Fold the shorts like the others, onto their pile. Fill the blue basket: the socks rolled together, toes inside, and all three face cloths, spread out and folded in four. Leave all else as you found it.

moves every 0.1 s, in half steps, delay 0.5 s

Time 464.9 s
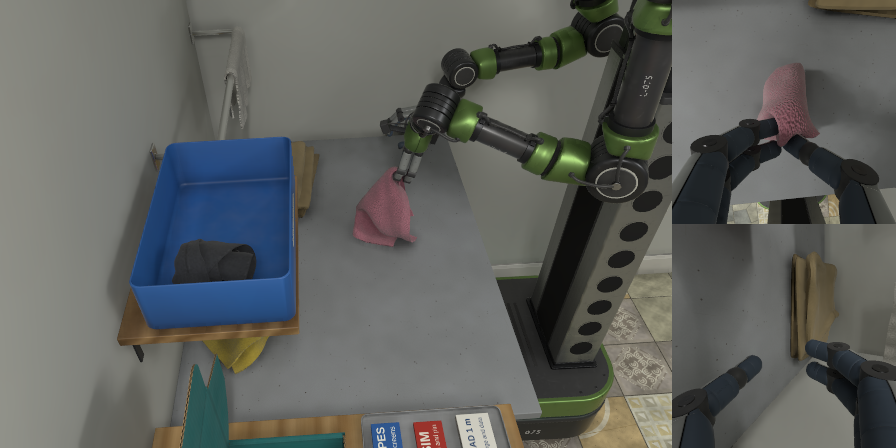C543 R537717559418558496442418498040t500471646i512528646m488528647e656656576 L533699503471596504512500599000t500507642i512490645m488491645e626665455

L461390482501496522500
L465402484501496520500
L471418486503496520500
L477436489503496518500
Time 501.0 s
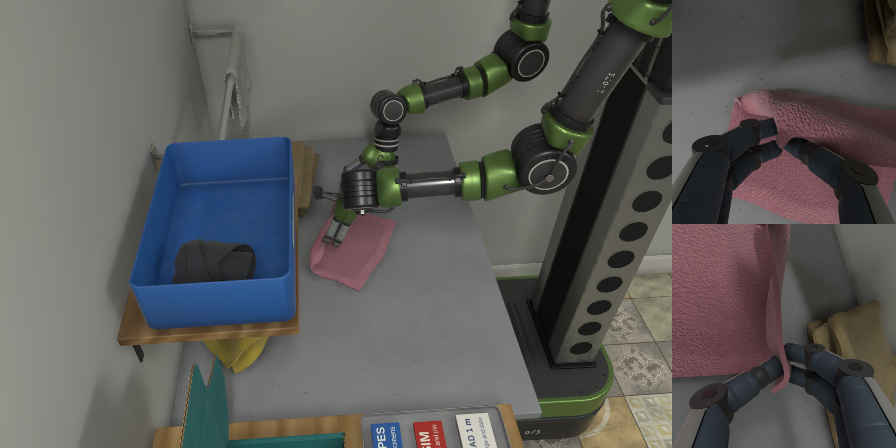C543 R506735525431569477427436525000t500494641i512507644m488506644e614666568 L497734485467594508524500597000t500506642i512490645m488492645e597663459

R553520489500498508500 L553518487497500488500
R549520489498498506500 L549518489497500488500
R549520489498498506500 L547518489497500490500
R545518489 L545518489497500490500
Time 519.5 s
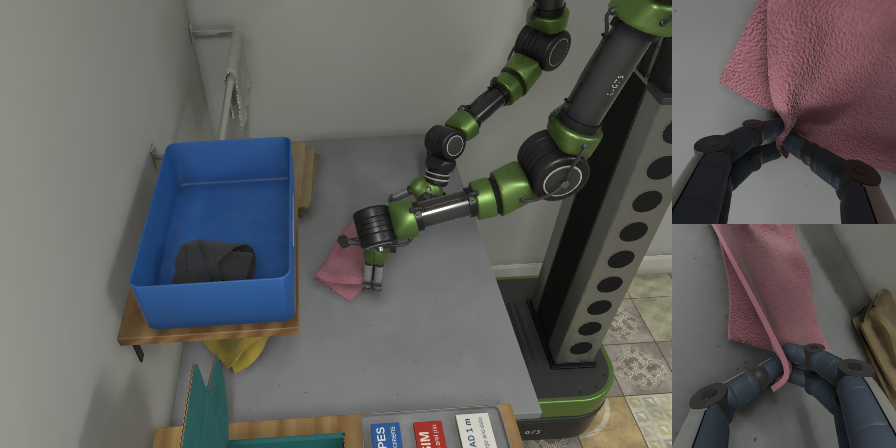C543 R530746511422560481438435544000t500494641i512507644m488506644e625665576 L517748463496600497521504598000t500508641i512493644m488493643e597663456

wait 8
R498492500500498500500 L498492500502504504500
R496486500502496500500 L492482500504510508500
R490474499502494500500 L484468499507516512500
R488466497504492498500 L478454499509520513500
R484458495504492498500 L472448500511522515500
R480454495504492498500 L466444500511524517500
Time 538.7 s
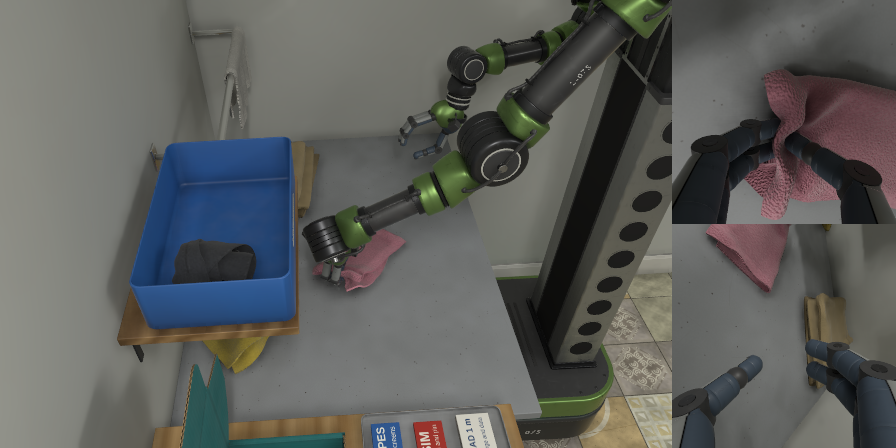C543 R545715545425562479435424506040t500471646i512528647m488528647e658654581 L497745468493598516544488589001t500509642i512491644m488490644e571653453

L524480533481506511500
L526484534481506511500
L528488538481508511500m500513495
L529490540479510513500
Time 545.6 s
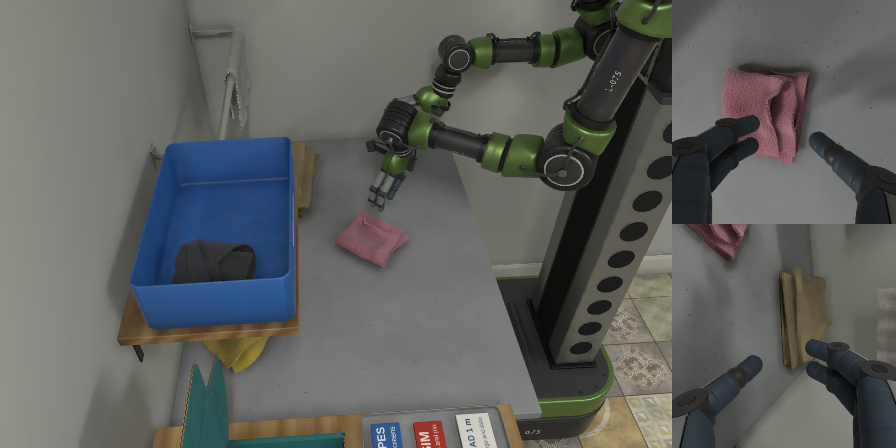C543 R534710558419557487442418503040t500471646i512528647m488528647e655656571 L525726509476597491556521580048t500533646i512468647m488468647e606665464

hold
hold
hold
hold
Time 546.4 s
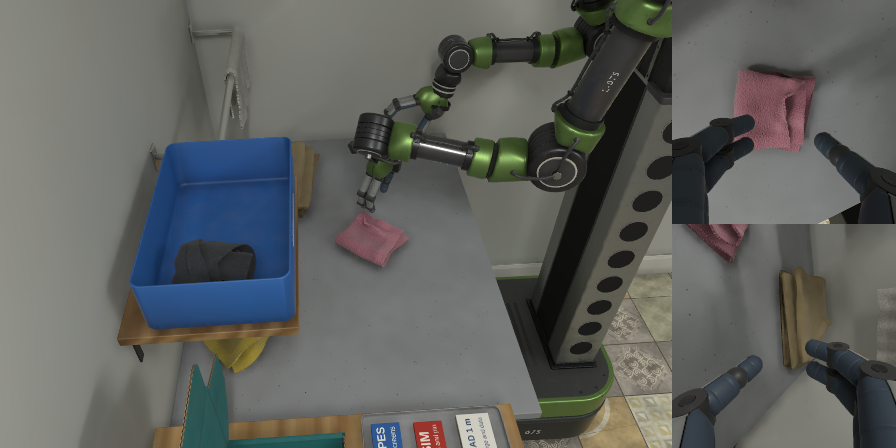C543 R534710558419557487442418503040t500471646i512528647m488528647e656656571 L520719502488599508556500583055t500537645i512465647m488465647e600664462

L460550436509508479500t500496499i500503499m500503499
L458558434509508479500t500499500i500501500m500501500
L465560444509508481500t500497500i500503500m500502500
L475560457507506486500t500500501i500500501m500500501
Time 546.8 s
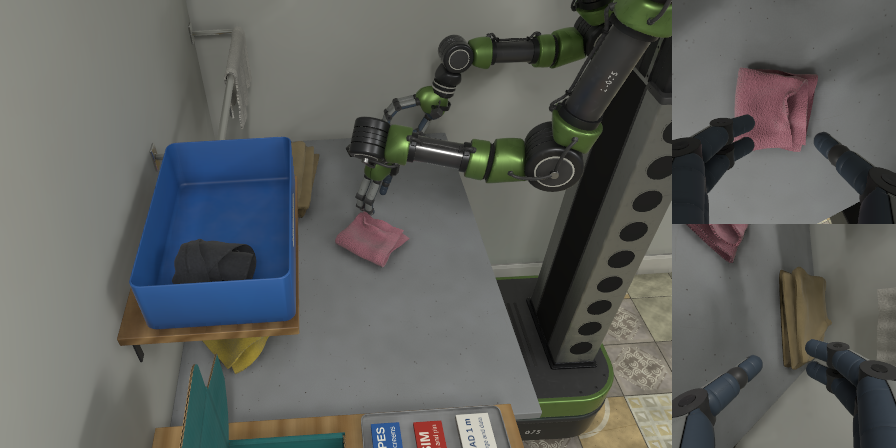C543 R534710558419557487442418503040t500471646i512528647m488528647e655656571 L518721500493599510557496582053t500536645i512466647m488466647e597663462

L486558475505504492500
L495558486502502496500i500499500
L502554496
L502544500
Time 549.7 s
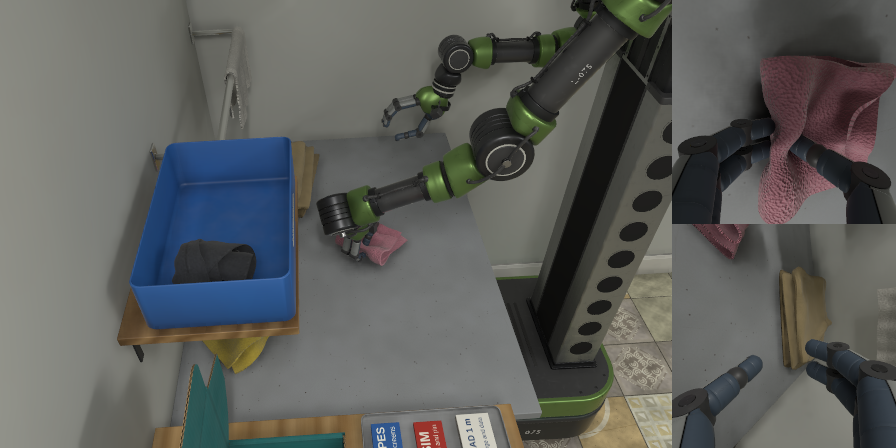C543 R534710558419557488442418503040t500471646i512528647m488528647e656656571 L512747489506597522560478577011t500512641i512484644m488484644e572654460

L506500506t500487495i500513496m500513496
L506500506t500485493i500515495m500515495
Lt500485493i500515494
L504500504t500486494i500514495
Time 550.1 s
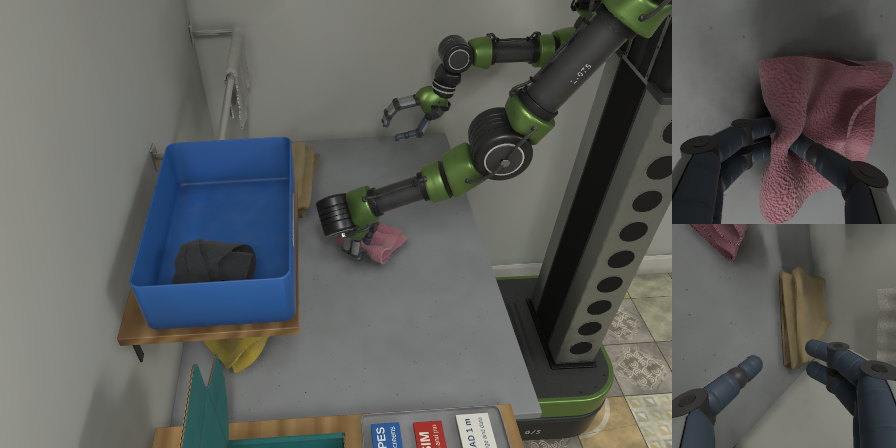C543 R534710558419557487442418503040t500471646i512528647m488528647e656656571 L512747489507597523560477577011t500513642i512484645m488484645e573654460

Lt500487494i500513495m500513495
Lt500486494i500514495m500514495
Lt500485493i500515494m500515494
Lt500484493
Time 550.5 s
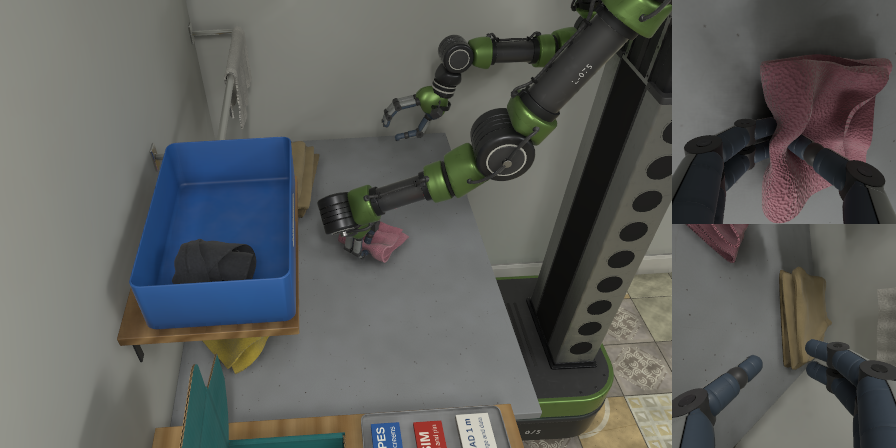C543 R534710558419557488442418503040t500471646i512528647m488528647e656656571 L513747490507597523560477577007t500510642i512486645m488486645e574654460

Li500515494
Lm500515494
Li500516494
Lt500484492
Lm500516493
Li500516493
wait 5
L504494502496500506500
L506484506491498511500
L511470509485496517500
L513456511483496521500
L515446513481496523500
L515438515481494523500
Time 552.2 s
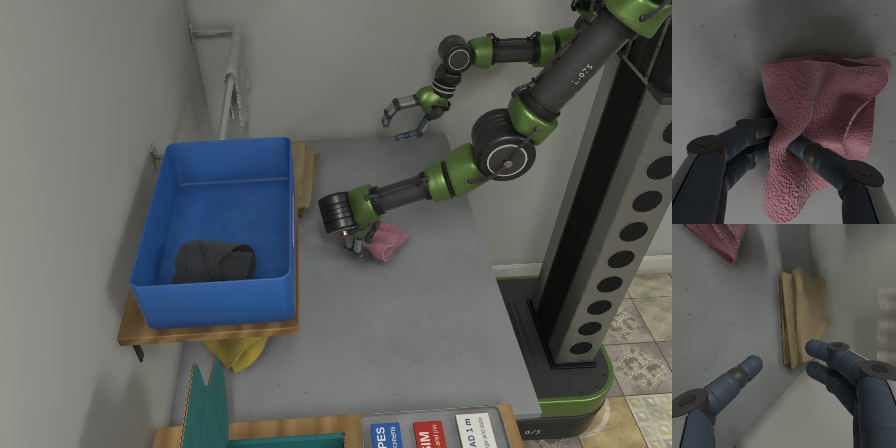C543 R534710558419557488442418503040t500471646i512528647m488528647e656656571 L513747490507597523560477577006t500510642i512487645m488487645e574655460

L517434517489488521500
L519430519497480518500
L521424523505476516500
L524418527507474516500
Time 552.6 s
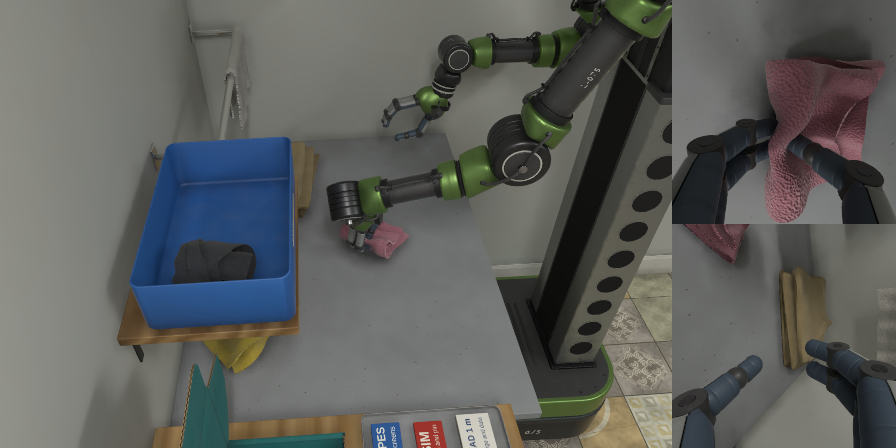C543 R534710558419557487442418503040t500471646i512528647m488528647e656656571 L514742492498599516560489579006t500510642i512487646m488487645e587660461

L523412523509474513500
L519410519509472515500
L511404513509470515500
L502398508507468518500
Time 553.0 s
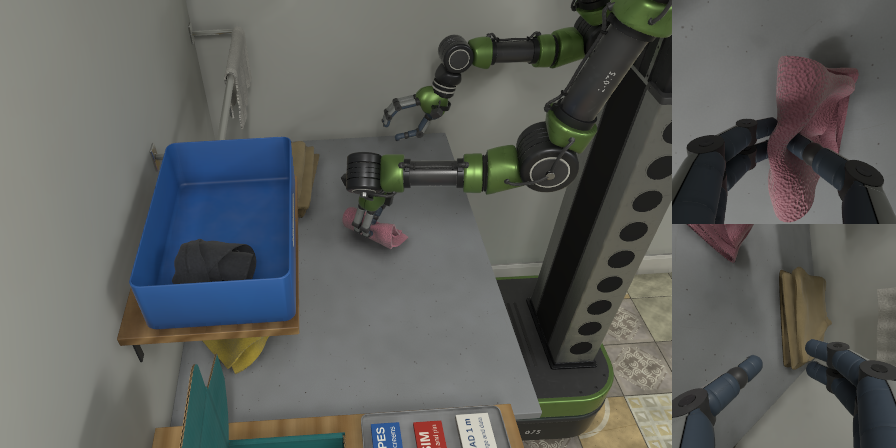C543 R534710558419557487442418503040t500471646i512528647m488528647e656656571 L516732494486599509554500584006t500510642i512487646m488487645e600664461

L494392504505466518500
L490394503505466518500
L490408503505468516500
L492428500505474514500
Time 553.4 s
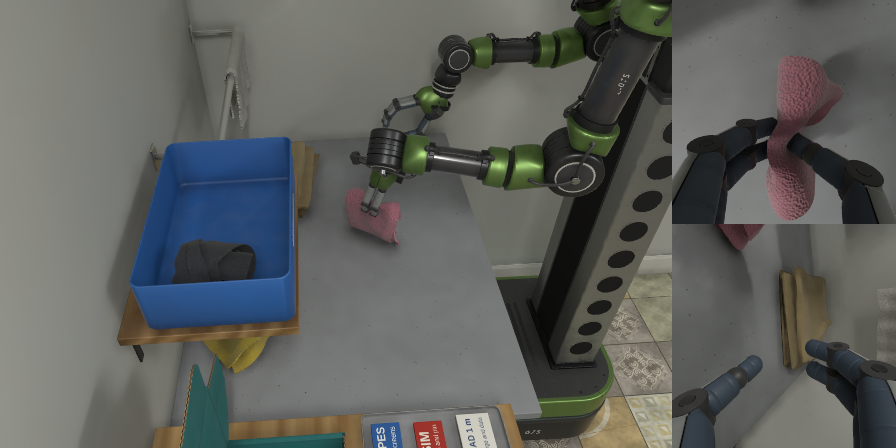C543 R534710558419557487442418503040t500471646i512528647m488528647e655656571 L519718498476597511541500591006t500510642i512487646m488487645e611665460

L496454500503482510500
hold
hold
hold
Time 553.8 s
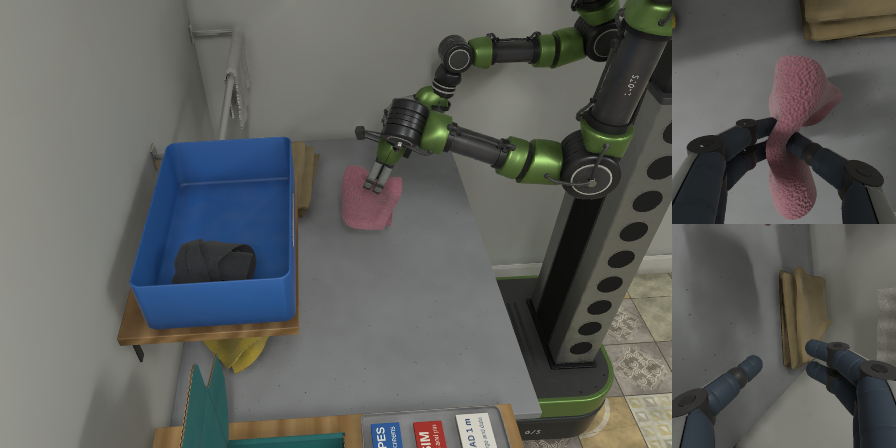C543 R534710558419557487442418503040t500471646i512528647m488528647e655656571 L518701499465593508524500597006t500509641i512487646m488487645e616666459

hold
hold
hold
hold
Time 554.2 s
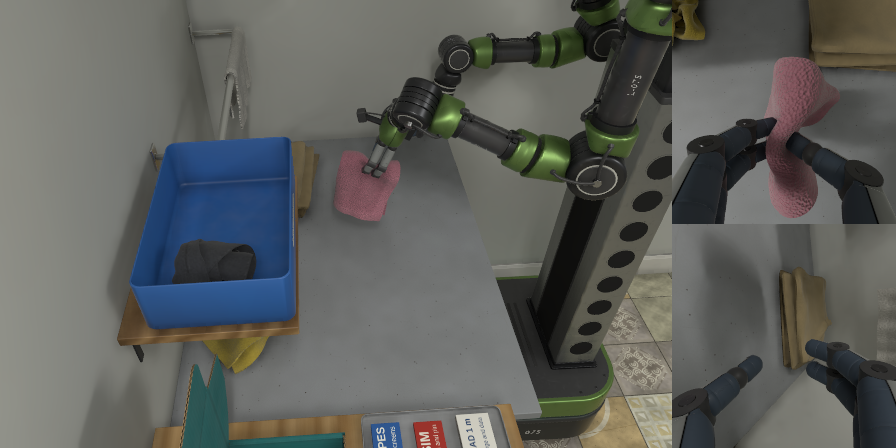C543 R534710558419557487442418503040t500471646i512528647m488528647e655656571 L517694499460591506514500599005t500509641i512487646m488487645e617666458

hold
hold
hold
hold
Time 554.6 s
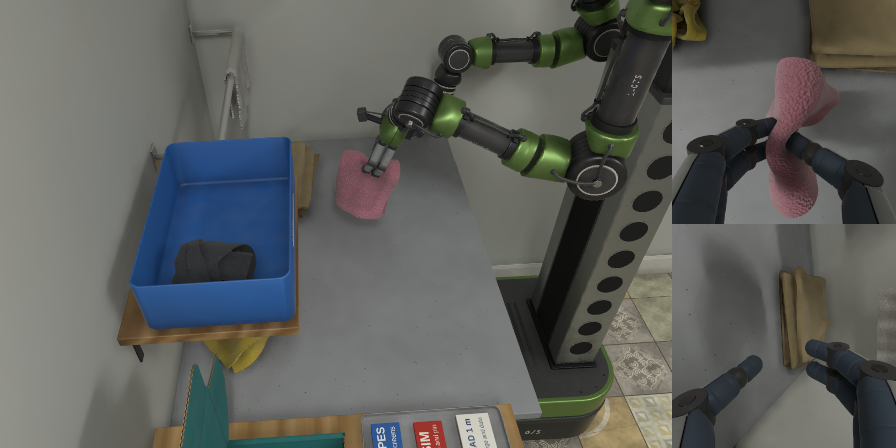C543 R534710558419557487442418503040t500471646i512528647m488528647e655656571 L517694499460591506514500599005t500509641i512487646m488487645e617666458

hold
hold
hold
hold
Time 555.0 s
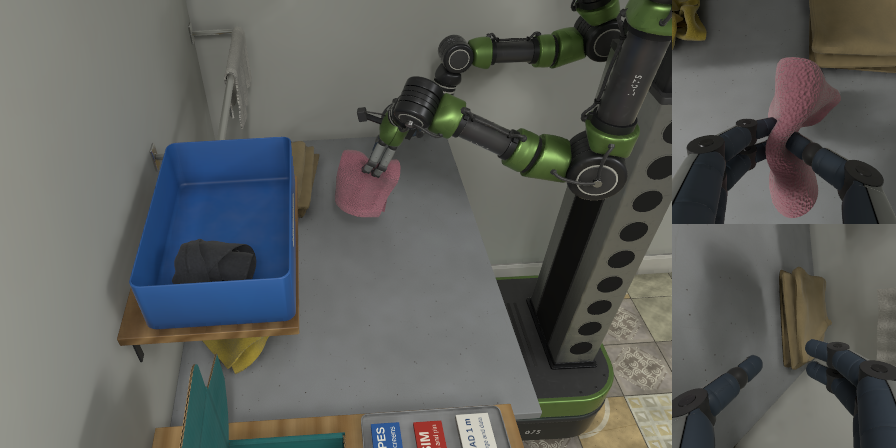C543 R534710558419557487442418503040t500471646i512528647m488528647e655656571 L517694499460591506514500599005t500509641i512487646m488487645e617666458

hold
hold
hold
hold
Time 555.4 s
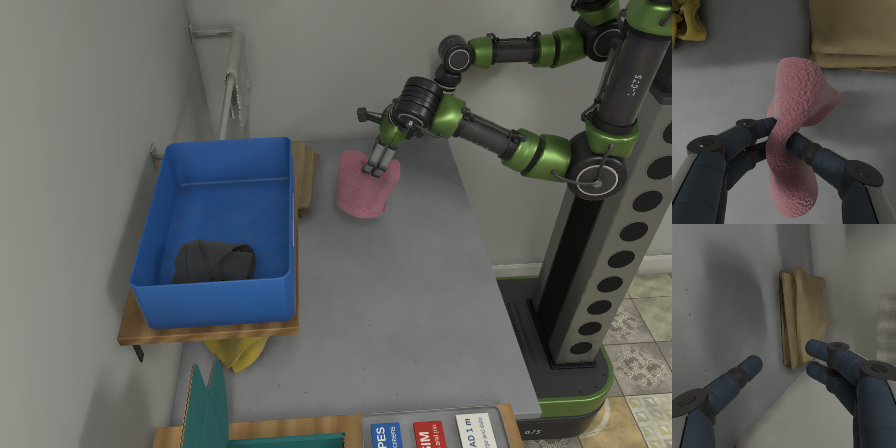C543 R534710558419557487442418503040t500471646i512528647m488528647e655656571 L517694499460591506514500599005t500509641i512487646m488487645e617666458

hold
L496484498500496504500
L488464497500492506500
L474430494501490510500
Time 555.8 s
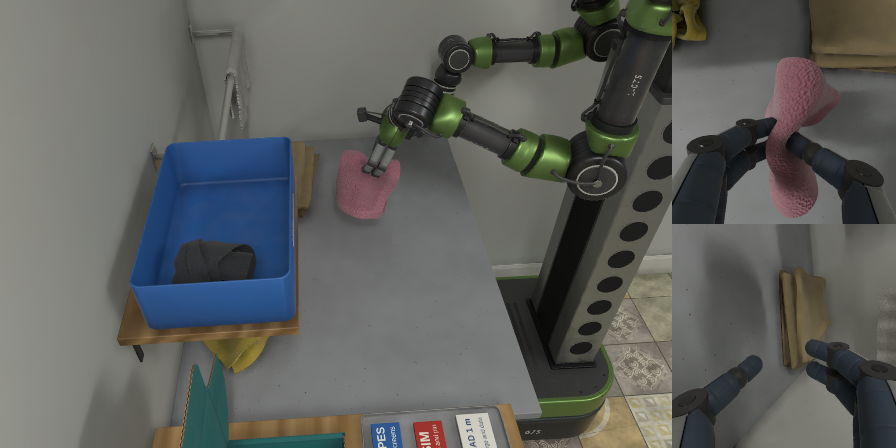C543 R534710558419557487442418503040t500471646i512528647m488528647e655656571 L517694499460591506514500599005t500509641i512487646m488487645e617666458

L463404492501488510500
L459394490501488510500
L459400492501490510500
L463408492501492510500
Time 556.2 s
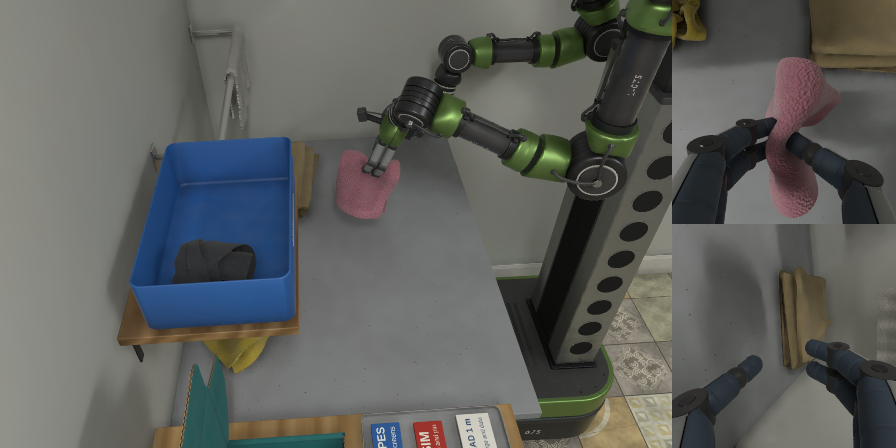C543 R534710558419557487442418503040t500471646i512528647m488528647e655656571 L516693499459591505513500599005t500509641i512487646m488487645e617666458

L463412492500492508500
L465412490500492508500
L463410490500492508500
L463410488500492508500
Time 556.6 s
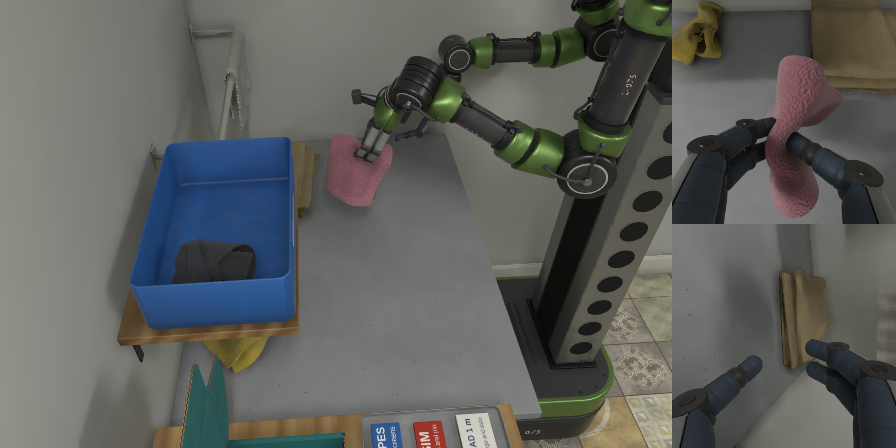C543 R534710558419557488442418503040t500471646i512528647m488528647e655656571 L511678497454589503507500600005t500509641i512487646m488487645e610665460

L461410488500492508500
L463414488500492506500
L463418488500494506500
L463420488500494506500
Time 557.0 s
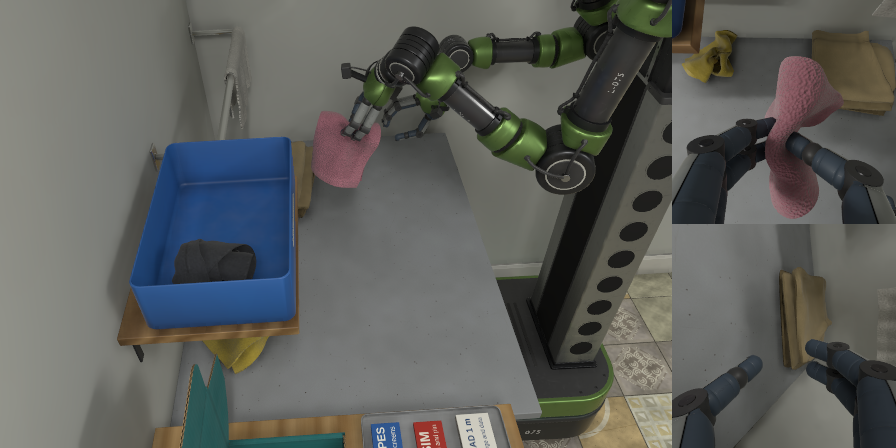C543 R534710558419557488442418503040t500471646i512528647m488528647e655656571 L504664496450587501503500600005t500509641i512487646m488487645e600664462

L463422488500494506500
L463422484
L463424480
L462424476500500500500
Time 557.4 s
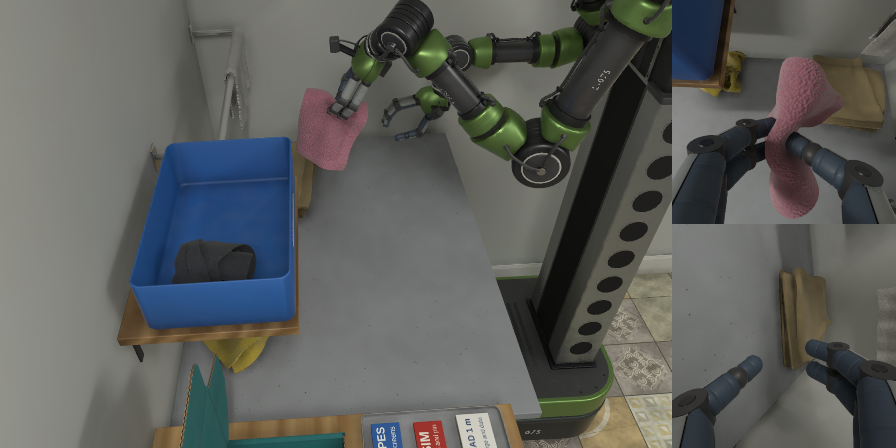C543 R534710558419557488442418503040t500471646i512528647m488528647e655656571 L498650494447585499499500600005t500509641i512486646m488487645e589661464

L460426474500500498500
L460426470
L458426465
L458426463500500498500
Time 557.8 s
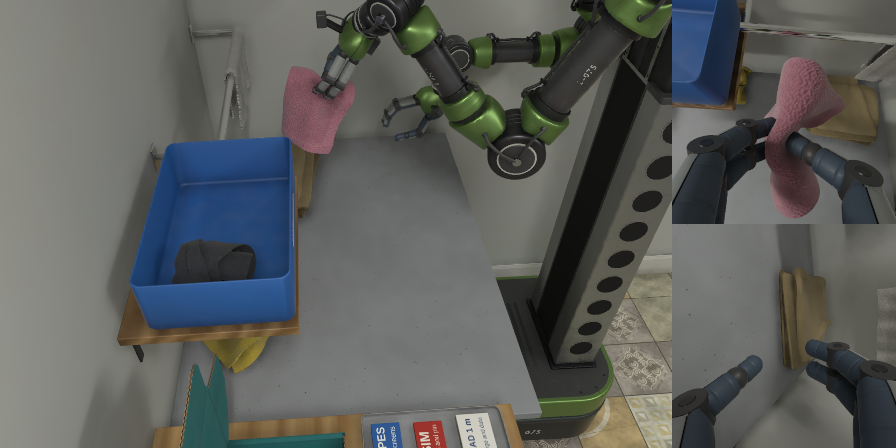C543 R534710558419557487442418503040t500471646i512528647m488528647e656656571 L491638492444583498496500600005t500509641i512486646m488487645e577656465

L455426459
L447428447500500498500
L436434432500498496500
L427452416502498494500
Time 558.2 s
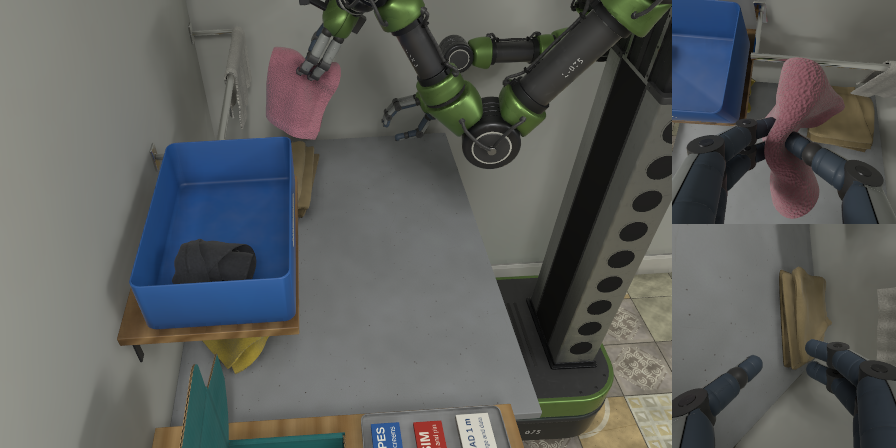C543 R534710558419557487442418503040t500471646i512528647m488528647e656656571 L484626488445584498496500600005t500509641i512486646m488487645e564648465

L424472408501500490500
L434488412501500490500
L447496423499500490500
L458498434500500492500
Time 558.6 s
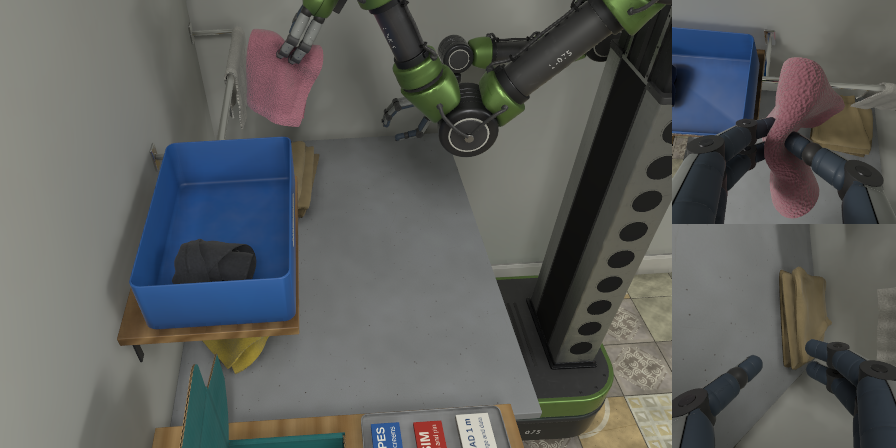C543 R534710558419557487442418503040t500471646i512528647m488528647e656656571 L476615481446584498497500600005t500509641i512486646m488487645e552638461

L462498438500500492500
L456498429501500490500
L451496419501498486500
L455496425501498486500
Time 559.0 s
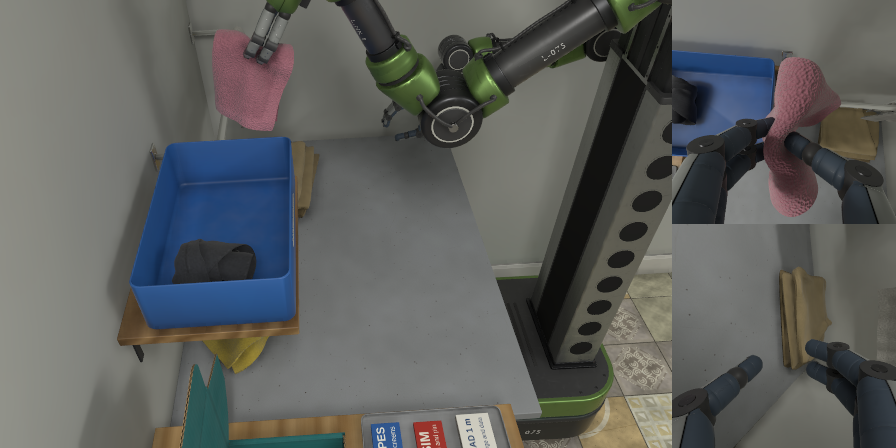C543 R534710558419557487442418503040t500471646i512528647m488528647e656656571 L464610467451587499496500600005t500509641i512486646m488487645e544629453

L466498440499498488500
L482498463500500492500
hold
L500496496
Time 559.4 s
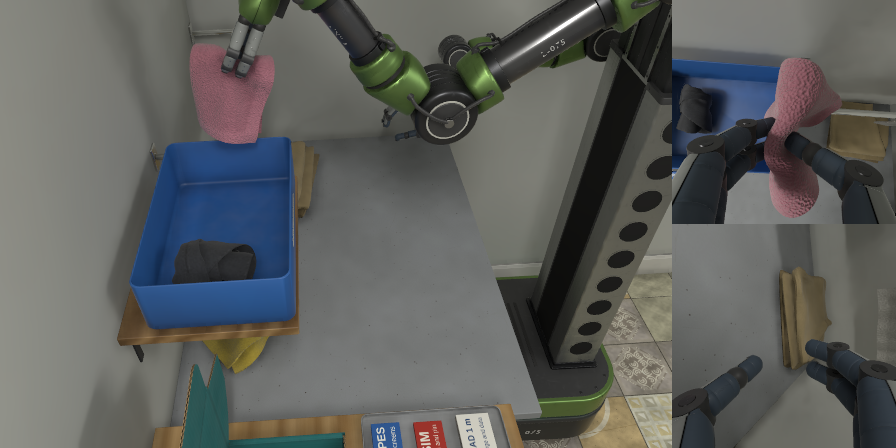C543 R534710558419557487442418503040t500471646i512528647m488528647e656656571 L457610456456590499497500600005t500509641i512486646m488487645e540622446

hold
hold
hold
hold
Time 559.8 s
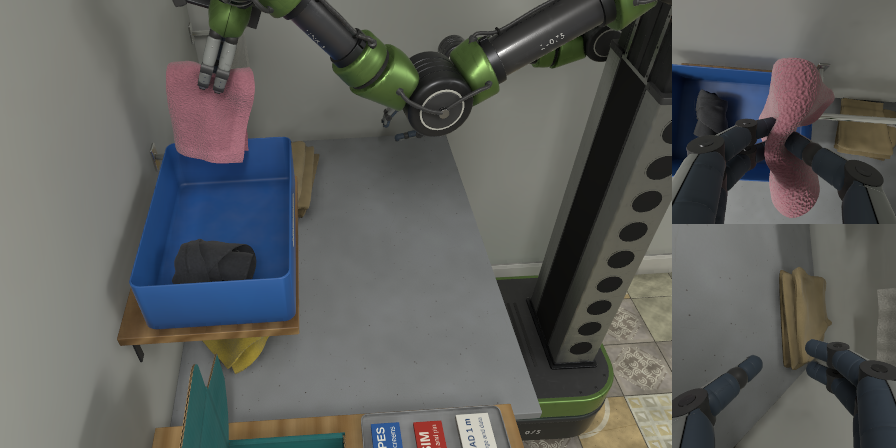C543 R534710558419557488442418503040t500471646i512528647m488528647e656656571 L451611447463593499496500600005t500509641i512487646m488487645e537616442

hold
L504496502
hold
hold
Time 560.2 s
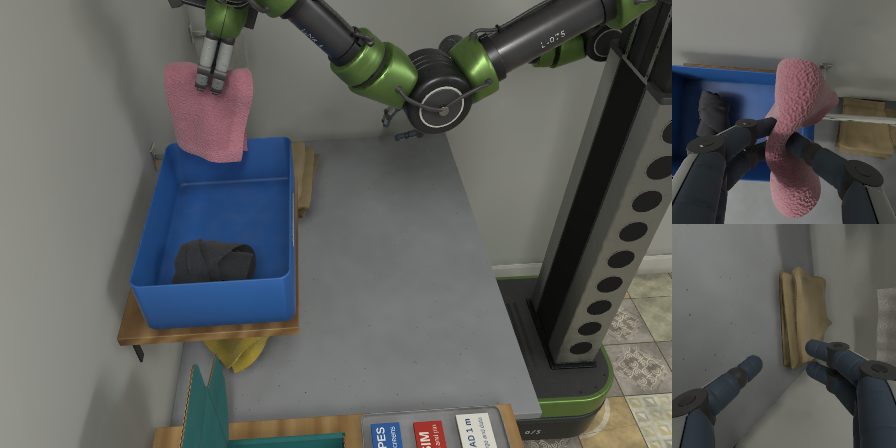C543 R534710558419557488442418503040t500471646i512528647m488528647e656656571 L451610446463593499496500600005t500509641i512487646m488487645e537615442

hold
L502498502
hold
L502500502
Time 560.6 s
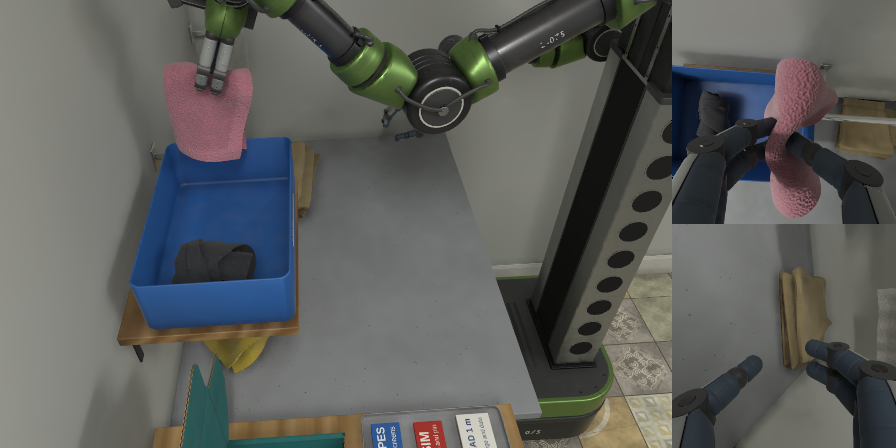C543 R534710558419557488442418503040t500471646i512528647m488528647e656656571 L451610446463593499496500600005t500509641i512487646m488487645e537615442

L504512502500500498500
L504528502500500494500
L506556502502500492500
L506580502501500490500
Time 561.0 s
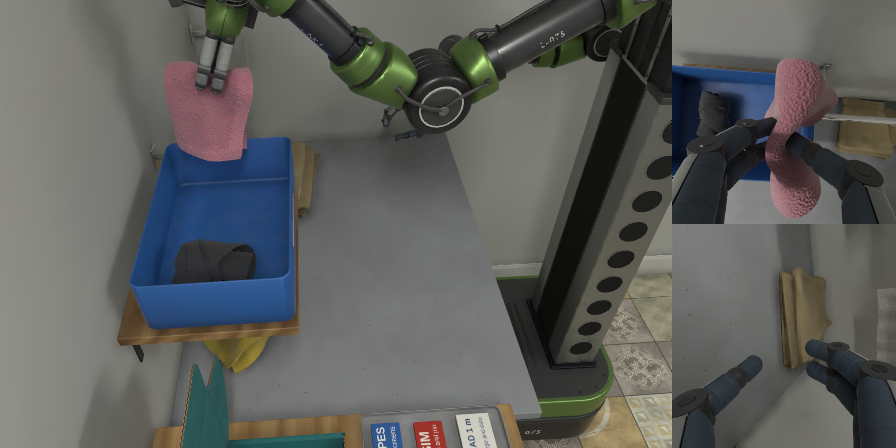C543 R534710558419557488442418503040t500471646i512528647m488528647e656656571 L451610447463593499496500600005t500509641i512487646m488487645e537615442

L506600502501498488500
L506606502499498488500
L506602504499500488500
L506590502499500490500
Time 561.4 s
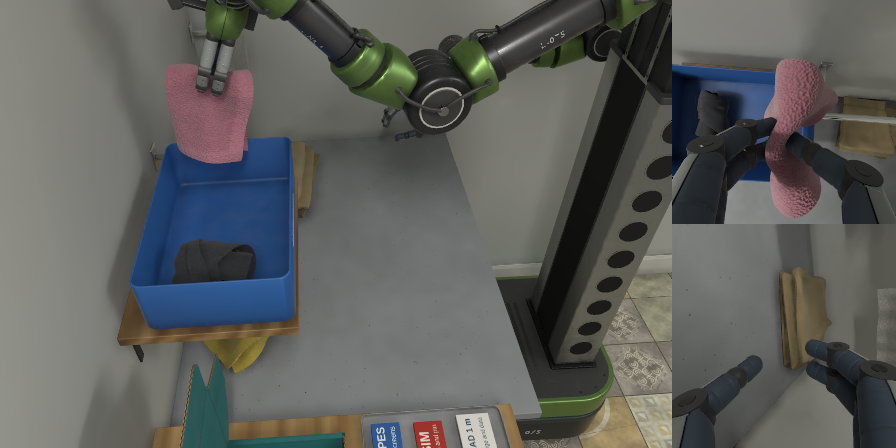C543 R534710558419557488442418503040t500471646i512528647m488528647e656656571 L452613447464593499497500600005t500509641i512487646m488487645e537617442

L504572498502500492500
L503556490502500494500
L503542480502500496500
L502534470500500496500
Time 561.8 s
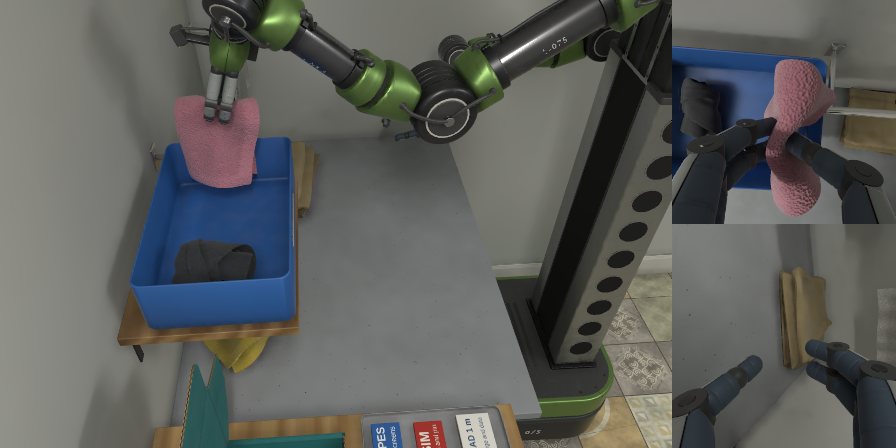C543 R534710558419557488442418503040t500471646i512528647m488528647e656656571 L452628447470596499496500600005t500509641i512487646m488487645e541623443

L504532466500500496500
L504530464500500496500
L502532466500500496500
L502534466500498496500
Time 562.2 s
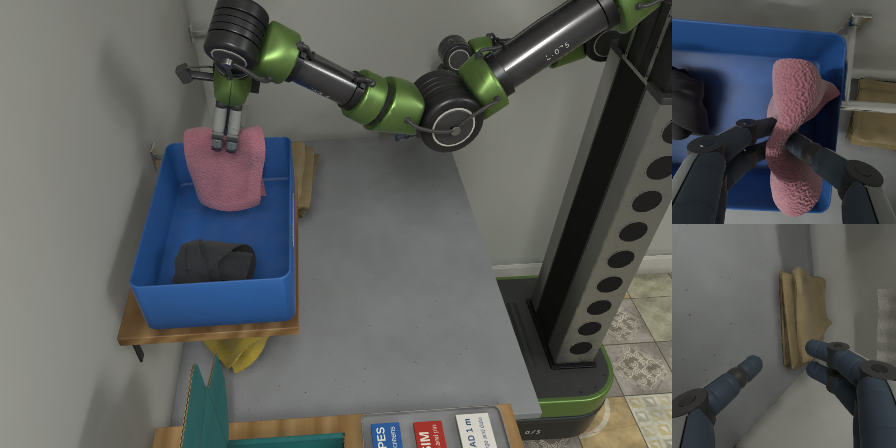C543 R534710558419557488442418503040t500471646i512528647m488528647e656656571 L453641446475597500497500600005t500509641i512487646m488487645e543626443

L502536468500498496500
L502538468500500496500
L502538470500500496500
L500536472500500496500
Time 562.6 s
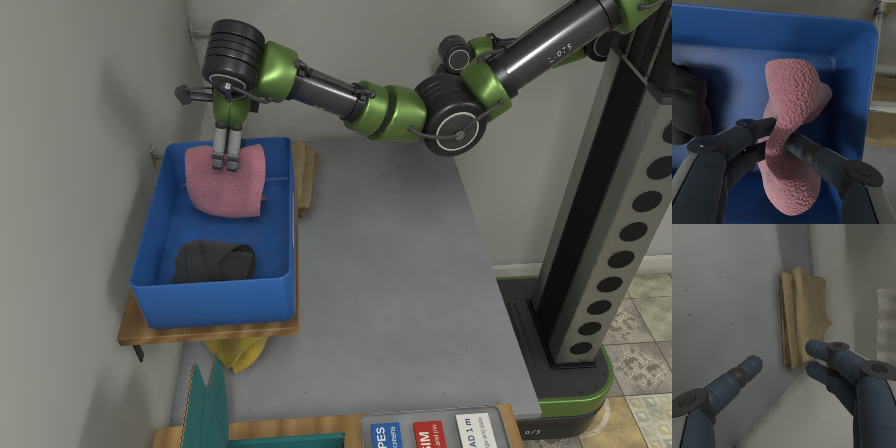C543 R534710558419557488442418503040t500471646i512528647m488528647e656656571 L453646441477597500497500600005t500509641i512487646m488487645e544626441

L500536474
L501536476500500498500
L501538480500500498500
L501538482
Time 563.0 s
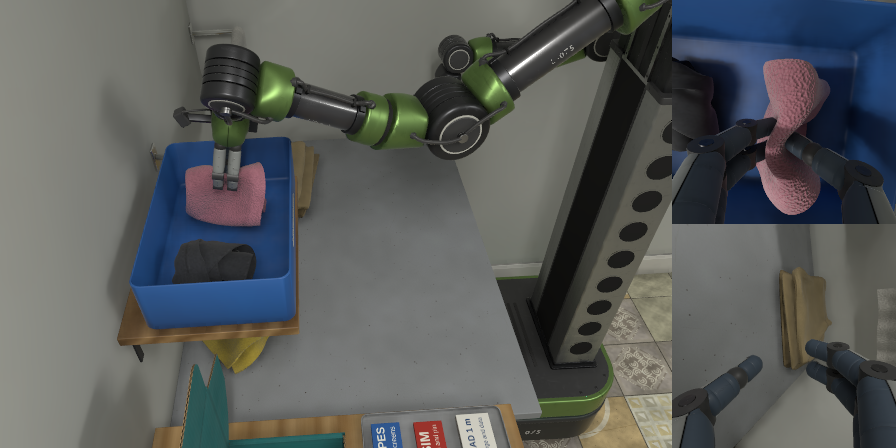C543 R534710558419557488442418503040t500471646i512528647m488528647e656656571 L453652435480598500496500600005t500509641i512487646m488487645e544626438

L501532486500498498500
L501522488
L502512494500500498500
L502504498
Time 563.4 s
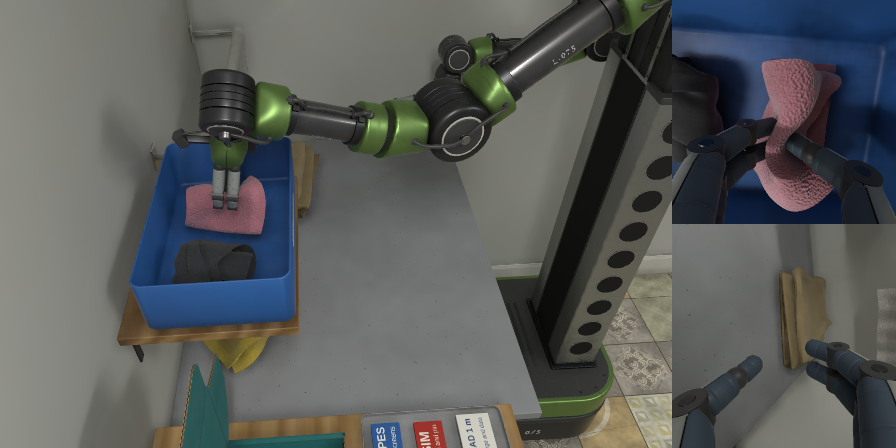C543 R534710558419557488442418503040t500471646i512528647m488528647e656656571 L452659431482598500497500600005t500509641i512487646m488487645e544625437

hold
hold
hold
L502500504
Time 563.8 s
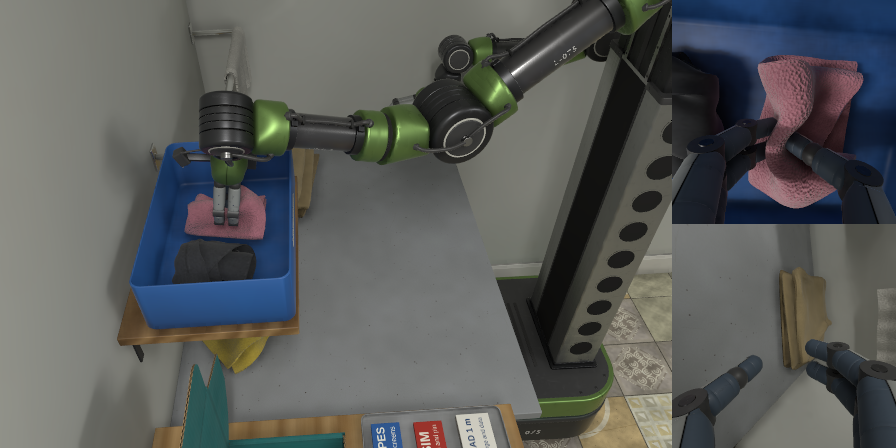C543 R534710558419557488442418503040t500471646i512528647m488528647e656656571 L452664429483598500496500600005t500509641i512487646m488487645e544625436

L502500506
L502500508
L502498508
L502498508
Lt500487494i500514494m500514494
Lt500489496i500512495m500512495
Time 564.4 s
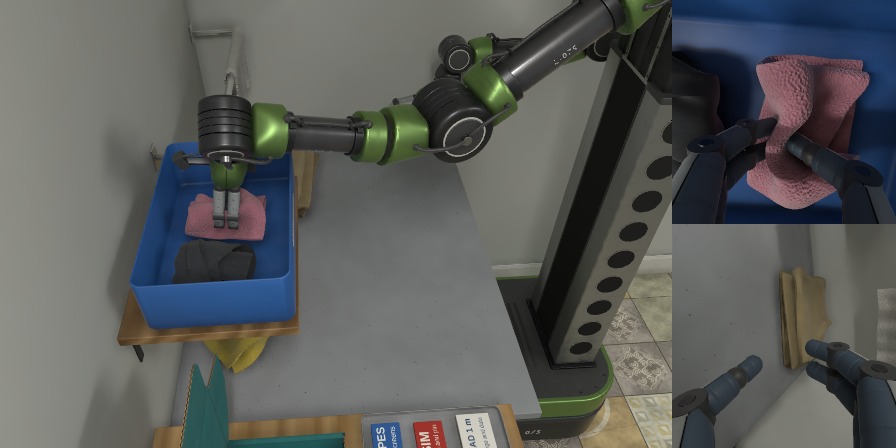C543 R534710558419557488442418503040t500471646i512528647m488528647e656656571 L452664428483599500497500600005t500509641i512487646m488487645e544625436

Lt500491497i500511496m500511496
Lt500495499i500508498m500507498
Lt500505502i500499500m500499500
Lt500511503i500494500m500494500
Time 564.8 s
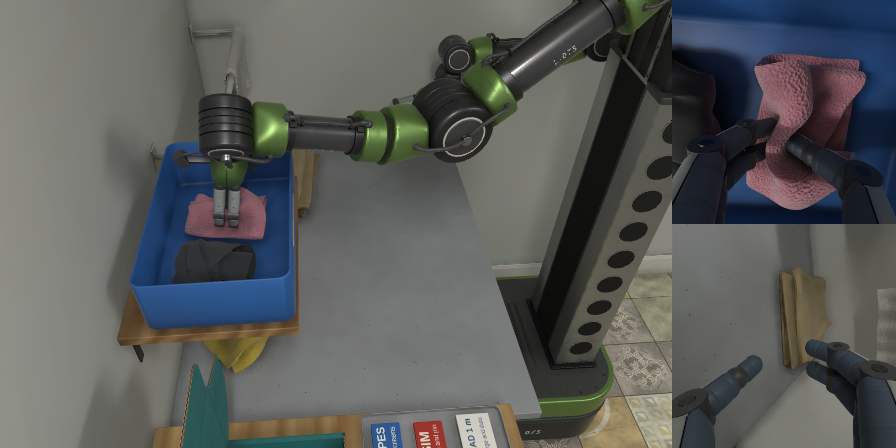C543 R534710558419557488442418503040t500471646i512528647m488528647e656656571 L452664429483599500497500600005t500509641i512487646m488487645e544625436

L502498502t500512503i500493500m500493500
Lt500511502i500494500m500494500
Lt500510502i500495501m500495501
Lt500509501i500496500m500496500
Lt500509500i500495500m500495500
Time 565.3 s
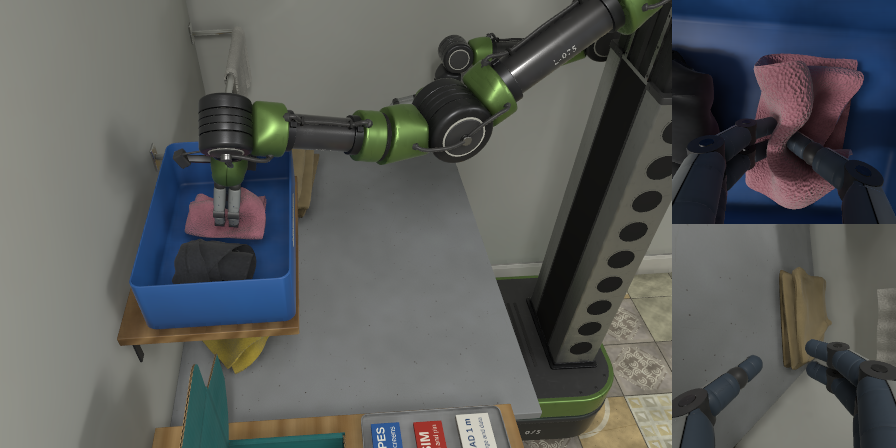C543 R534710558419557488442418503040t500471646i512528647m488528647e656656571 L452664430483599500497500600013t500514643i512484646m488484646e544625436

Lt500508500i500496500
Lt500505500m500497500
hold
Lt500498500i500502500m500502500
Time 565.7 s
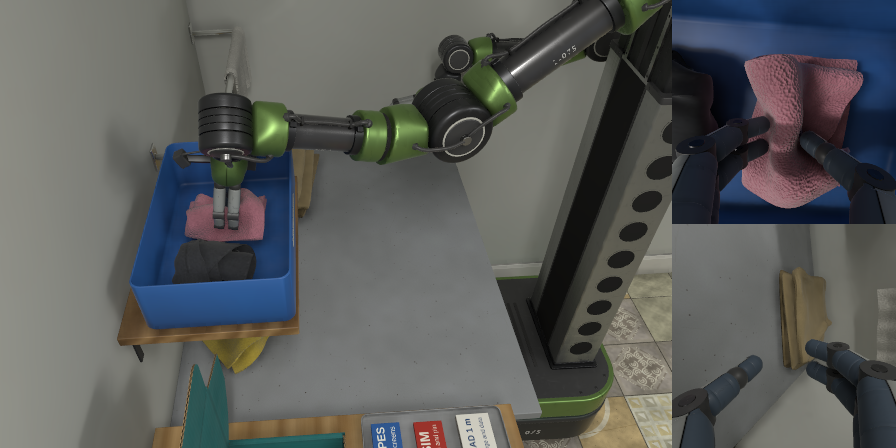C543 R534710558419557488442418503040t500471646i512528647m488528647e656656571 L452664430483599500496500600032t500526646i512478647m488478647e544625436

Lt500492498i500505499m500505499
Lt500488497i500508498m500508498
Lt500489497i500508498m500507498
Lt500494499i500505499m500504499
L502496502t500500501i500499500m500499500
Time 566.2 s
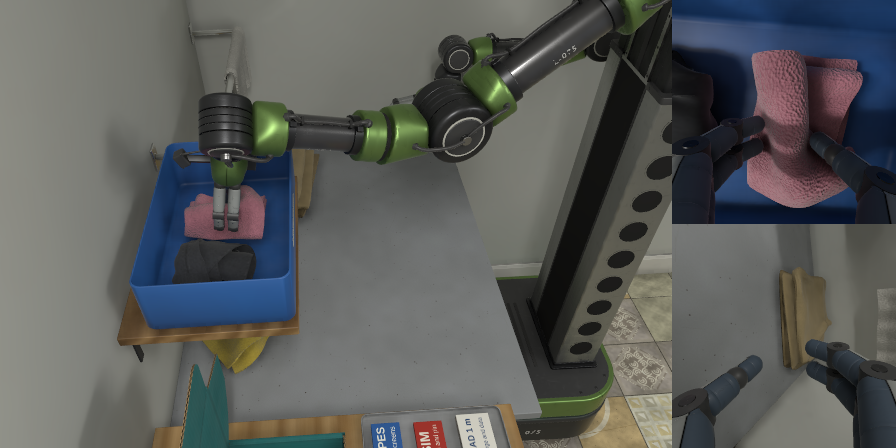C543 R534710558419557488442418503040t500471646i512528647m488528647e656656571 L452664430483599500496500600042t500533646i512474647m488474646e544625436

Lt500507502i500492502m500493502
Lt500510502i500488502m500489502
hold
hold
